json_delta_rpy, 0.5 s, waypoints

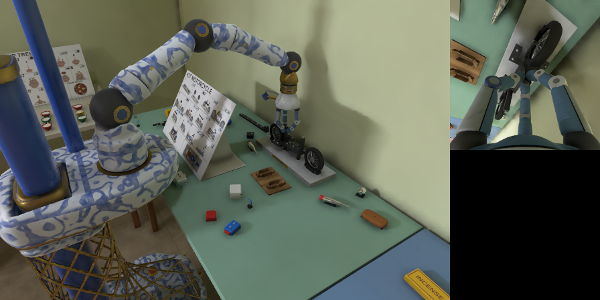R 654 -31 113, 0 -2 -100, 100 -3 0, 4, tips 0 -8 146, 10 6 146, -9 6 146. Base. Camera -29 -804 674, 40 74 -54, 87 -49 -3

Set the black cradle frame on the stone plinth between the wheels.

{"arm": {"position": {"x": -0.7, "y": 0.5, "z": -5.8}, "grip": 0.00, "thumb": {"thumb_x": 0.0, "thumb_y": 7.5, "thumb_z": -3.7}, "index": {"index_x": -12.1, "index_y": -6.2, "index_z": -6.7}, "middle": {"middle_x": 11.8, "middle_y": -6.7, "middle_z": -6.3}}, "base": {"forward": 0.1, "left": 0.0, "turn_left": 0.0}}
